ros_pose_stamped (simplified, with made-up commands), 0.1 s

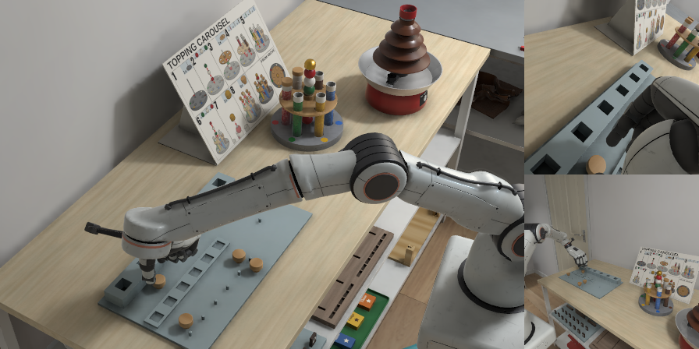R 739 251 79, 15 1 -99, 12 -99 0, 23, tips 21 36 176, 22 99 178, 9 62 106, -14 57 94, -30 56 84. Base. Camera 115 1178 1290, 29 -70 -66, -92 -38 0
pose: {position: {x: 0.7388, y: 0.2515, z: 0.0793}, orientation: {x: -0.995, y: -0.060, z: -0.077, w: 0.002}}
gripper: {position: 0.0231}
thumb: {thumb_x: 0.0212, thumb_y: 0.0359, thumb_z: 0.1761}
index: {index_x: 0.0215, index_y: 0.0989, index_z: 0.1785}
middle: {middle_x: 0.0088, middle_y: 0.0618, middle_z: 0.1056}
ring: {ring_x: -0.0141, ring_y: 0.0574, ring_z: 0.0936}
little: {little_x: -0.0304, little_y: 0.0558, little_z: 0.0843}
base: {forward: 0.0000, left: 0.0000, turn_left: 0.000}

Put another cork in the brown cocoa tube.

pose: {position: {x: 0.7393, y: 0.2479, z: 0.0712}, orientation: {x: -0.995, y: -0.060, z: -0.077, w: 0.002}}
gripper: {position: 0.0235}
thumb: {thumb_x: 0.0211, thumb_y: 0.0360, thumb_z: 0.1762}
index: {index_x: 0.0218, index_y: 0.0990, index_z: 0.1785}
middle: {middle_x: 0.0087, middle_y: 0.0618, middle_z: 0.1057}
ring: {ring_x: -0.0142, ring_y: 0.0578, ring_z: 0.0932}
little: {little_x: -0.0302, little_y: 0.0559, little_z: 0.0838}
base: {forward: -0.0001, left: -0.0002, turn_left: 0.000}
